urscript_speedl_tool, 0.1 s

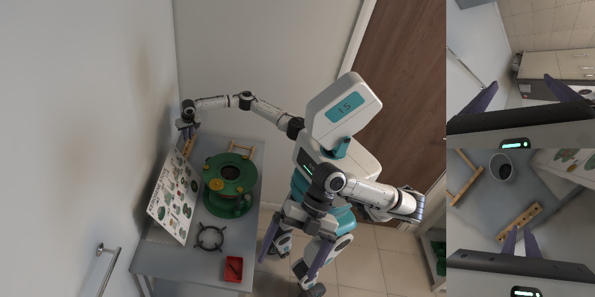R -156 1231 1288, -7 99 15, -90 0 -44, 20. L 193 779 348, -31 83 -47, 95 24 -20, 128. Base. Camera 1398, 3 71 70, 100 -4 0

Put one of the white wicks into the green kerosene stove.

speedl(in_tool([-0.054, -0.004, 0.203, 0.02, -0.06, 0.04]), a=5) # right
rq_move(216) # right
speedl(in_tool([0.000, 0.000, 0.000, 0.00, 0.00, 0.00]), a=5) # left
rq_move(0) # left
set_base([0.000, 0.000, 0.00])
